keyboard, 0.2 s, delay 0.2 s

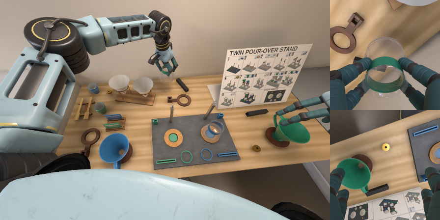R 431 314 159, 0 100 0, -98 0 20, 112, tips 19 -66 131, 19 66 131, -19 66 131, -19 -66 131. L 9 397 508, 14 98 14, -72 0 69, 36, tips 19 26 130, 19 -26 131, -19 -28 131, -19 28 131. Base. Head 12 57. Camera 1335, 0 84 54, 100 0 0

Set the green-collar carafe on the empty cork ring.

L> d3 r31 s33 e4 x15
